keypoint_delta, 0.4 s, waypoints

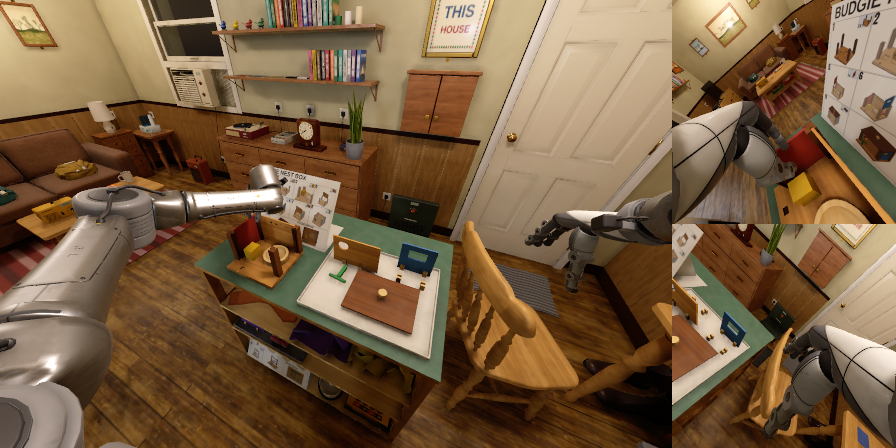R 431 334 314, 0 100 0, 20 0 98, 104, tips 9 -10 133, 25 112 135, 7 113 135, -11 113 131. L -315 497 691, -8 100 4, 86 9 -50, 11, tips 15 -32 134, 17 -70 135, 7 -46 79, -11 -44 71. Base. Head 11 37. Camera 679, 0 61 79, 100 0 0

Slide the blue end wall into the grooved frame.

R501500500500501500500500500 L657495466495500501516501511t500500500i500500500m500499501r500500500 B500500500 E499500
